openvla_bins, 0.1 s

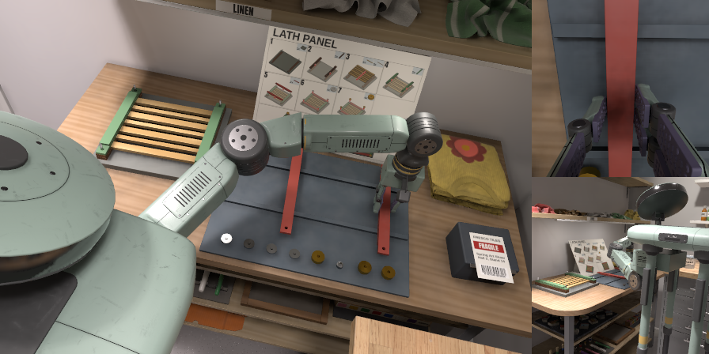R 298 67 1069, -9 62 78, -98 -21 6, 29. Base. Camera 1682, 8 -63 -77

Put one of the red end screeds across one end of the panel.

128 128 128 128 128 128 31 128 128 128
